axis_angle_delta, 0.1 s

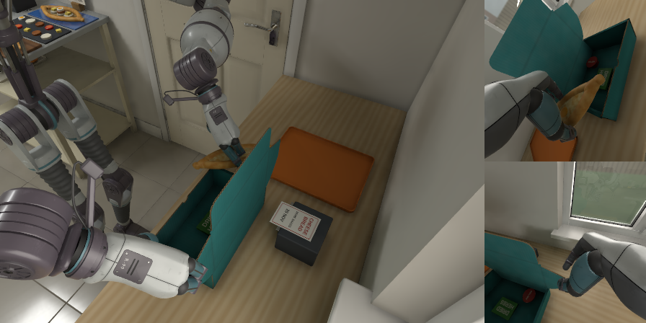R 735 -292 264, -2 46 -89, 100 -2 -3, 11, tips 22 35 153, 23 79 154, 8 54 93. L 640 81 145, 22 25 -94, -79 62 -2, 47, tips 21 -12 154, 21 -103 155, 9 -56 80. Base. Camera 919 -467 783, -28 61 -74, 89 45 3

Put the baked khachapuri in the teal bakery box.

right position: -0.1 0.0 -0.1; gripper: 0.8; thumb: 0.0 0.4 0.0; index: 0.0 -0.3 0.0; middle: 0.0 0.0 -0.2
left position: 0.0 -5.8 -0.1; rotation: -0.06 0.11 0.99 9.1; gripper: 3.2; thumb: 0.0 -0.6 0.0; index: 0.0 0.5 0.0; middle: 0.0 0.0 0.0
base: 0.0 0.0 0.0
